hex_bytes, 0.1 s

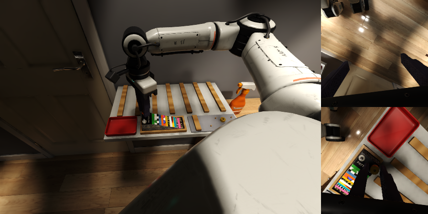R -65 377 344, 0 100 0, -57 0 82, 28. L -404 203 16, 0 100 0, -76 0 -65, 128. Base. Head -40 46. Camera 457, 0 72 70, 100 0 0

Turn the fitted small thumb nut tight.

8008008007FC7FE57AC8C800800800800800800000800800800800800
